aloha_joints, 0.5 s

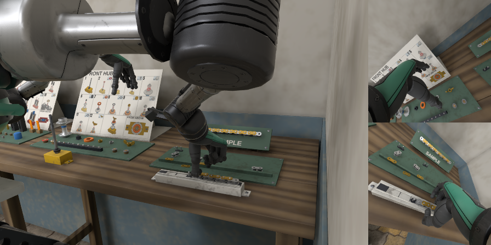R joints 34 92 -58 128 34 -47 70, 404 -342 43, 0 -1 -100, 99 -14 0, 20, tips 17 23 107, 17 71 108, 7 44 74, -10 40 66, -21 39 59. L joints 58 3 -34 88 12 -100 34, 589 24 223, 0 0 -100, -100 0 0, 96, tips 15 12 123, 21 -106 124, 4 -106 125, -13 -107 122, -28 -104 102. Torso joints 284. Base. Camera -210 -598 370, 86 43 -28, 43 -90 -6
[1.017, 0.052, -0.593, 1.540, 0.205, -1.749, 0.601, 1.00, 0.015, 0.012, 0.123, 0.021, -0.106, 0.124, 0.004, -0.106, 0.125, -0.013, -0.107, 0.122, -0.028, -0.104, 0.102, 0.589, 1.601, -1.015, 2.237, 0.592, -0.824, 1.228, 0.21, 0.017, 0.023, 0.107, 0.017, 0.071, 0.108, 0.007, 0.044, 0.074, -0.010, 0.040, 0.066, -0.021, 0.039, 0.059, 0.284, 0.000, 0.000, 0.000]

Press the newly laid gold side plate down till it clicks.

[1.017, 0.053, -0.593, 1.540, 0.205, -1.750, 0.601, 1.00, 0.015, 0.012, 0.123, 0.021, -0.106, 0.124, 0.004, -0.106, 0.125, -0.013, -0.107, 0.122, -0.028, -0.104, 0.102, 0.577, 1.635, -1.012, 2.204, 0.683, -0.675, 1.034, 0.21, 0.017, 0.022, 0.107, 0.017, 0.071, 0.108, 0.007, 0.043, 0.073, -0.010, 0.040, 0.066, -0.021, 0.038, 0.059, 0.284, 0.000, 0.000, 0.000]
